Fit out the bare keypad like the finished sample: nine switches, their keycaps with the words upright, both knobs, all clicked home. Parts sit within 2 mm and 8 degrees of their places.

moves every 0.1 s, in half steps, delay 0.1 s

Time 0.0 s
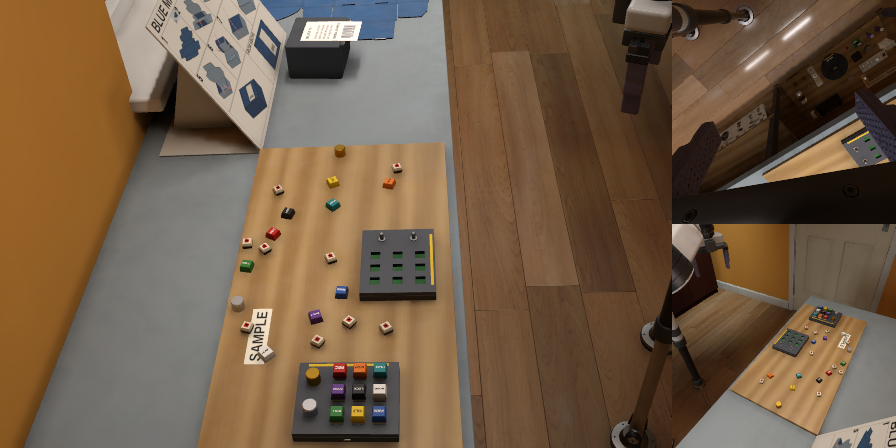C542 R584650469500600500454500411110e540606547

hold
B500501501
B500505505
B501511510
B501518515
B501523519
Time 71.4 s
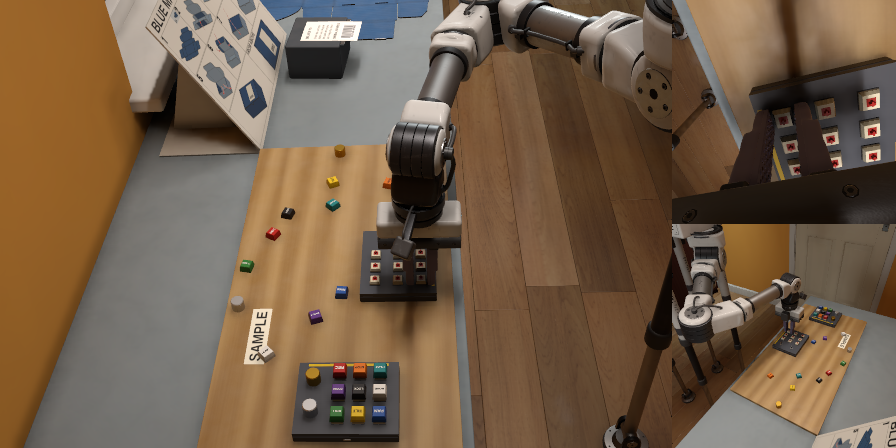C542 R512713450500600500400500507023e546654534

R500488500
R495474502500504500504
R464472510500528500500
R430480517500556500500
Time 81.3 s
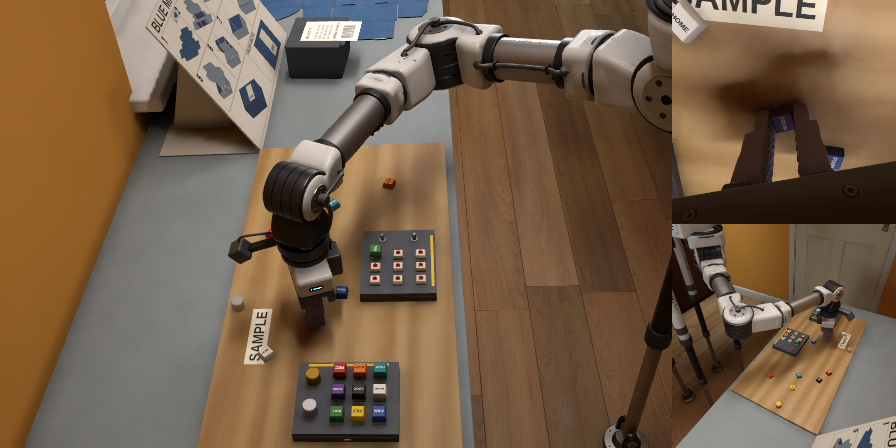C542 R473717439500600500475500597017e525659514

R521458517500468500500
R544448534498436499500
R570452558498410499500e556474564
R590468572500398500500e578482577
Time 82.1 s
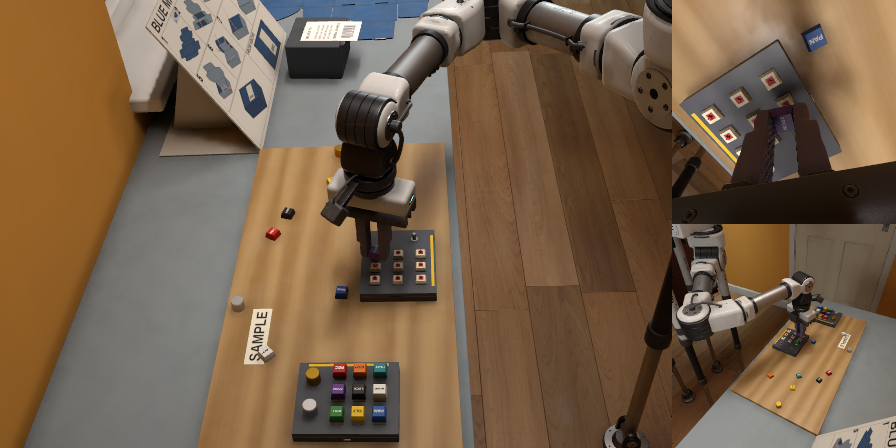C542 R498706459499600500404499529017e545652534

R533510524501464498500
R513504511501486498500
hold
hold
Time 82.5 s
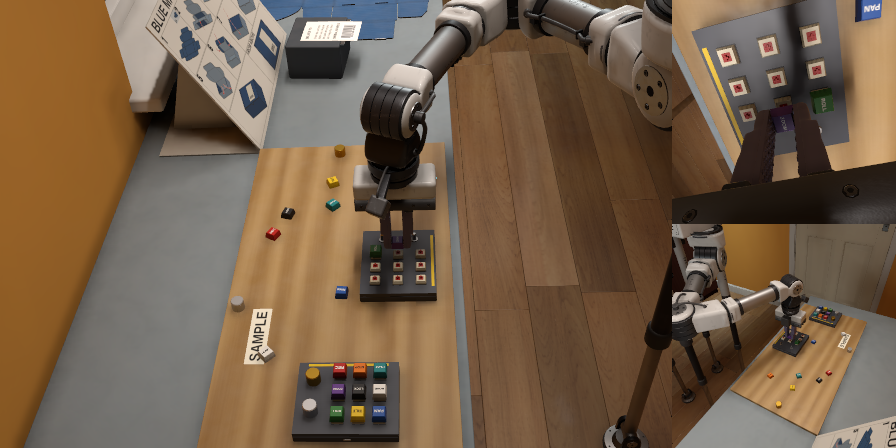C542 R504707464500600500400500507017e554651539

R500508500500500500500
R500516500
R500520500
R500520500
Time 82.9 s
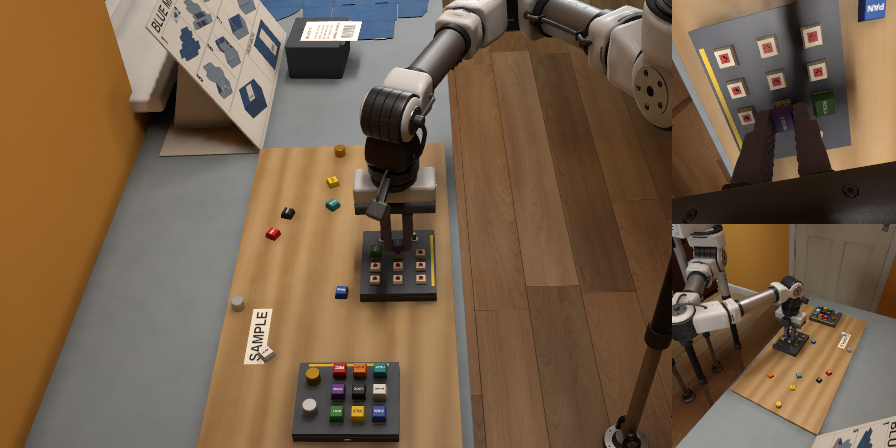C542 R504709464500600500400500507017e554652539

R500520500
R500518500
R500514500
R500512500
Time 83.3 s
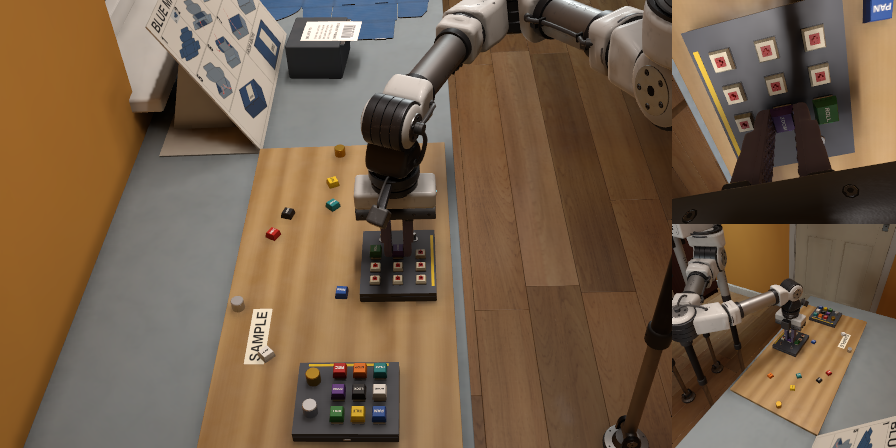C542 R504711464500600500400500507017e555653539

R500504500
R500498500
R500496500
hold
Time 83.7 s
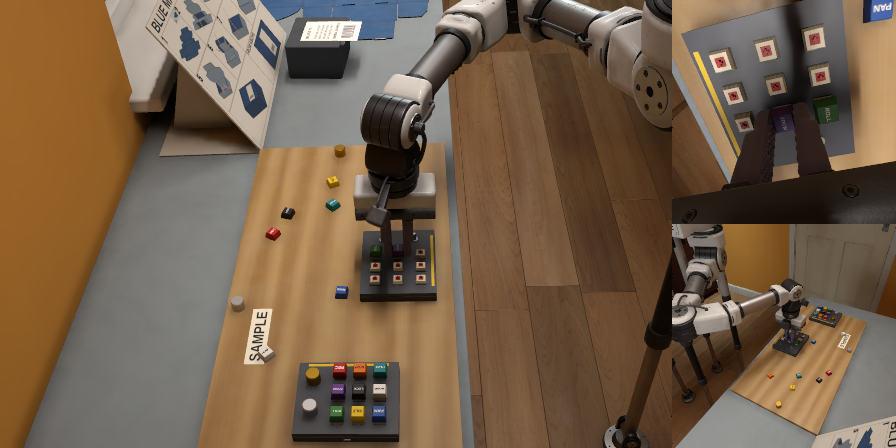C542 R504711464500600500400500507017e555653539

hold
R500498500500500500510
R500500500500500500506
hold
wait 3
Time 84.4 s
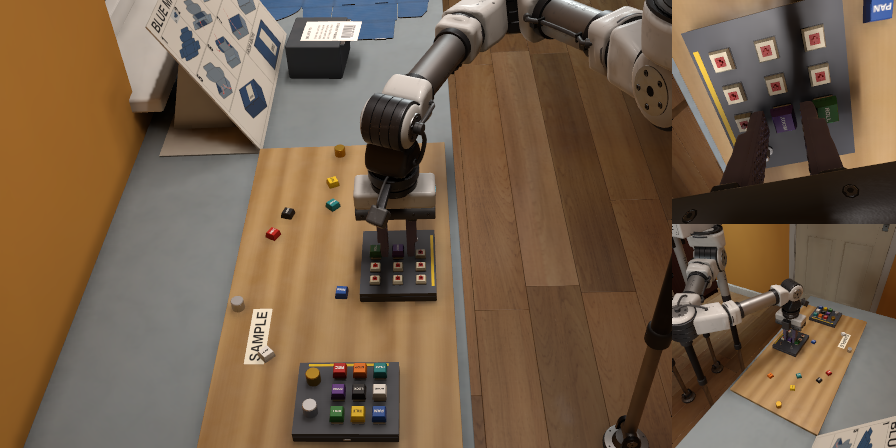C542 R504711464500600500400500507027e555653539

hold
R500498500
R500486500
R494472504500502500504
R466470515500510500500e494494499
